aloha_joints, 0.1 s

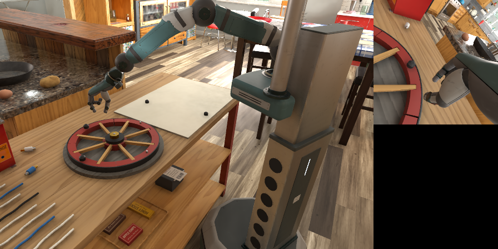R joints -54 64 66 12 0, 481 601 87, 0 1 -100, 60 80 1, 18, tips 15 24 124, 15 70 126, 6 43 74. Torso joints 715. Base. Camera -560 927 617, 69 -53 -49, -58 -81 5
[-0.938, 1.118, 1.152, 0.214, 0.008, 0.18, 0.015, 0.024, 0.124, 0.015, 0.070, 0.126, 0.006, 0.043, 0.074, 0.715, 0.000, 0.000, 0.000]

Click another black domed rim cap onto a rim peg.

[-0.858, 1.028, 1.339, 0.124, 0.003, 0.19, 0.015, 0.023, 0.124, 0.015, 0.071, 0.126, 0.006, 0.043, 0.075, 0.715, 0.000, 0.000, 0.000]
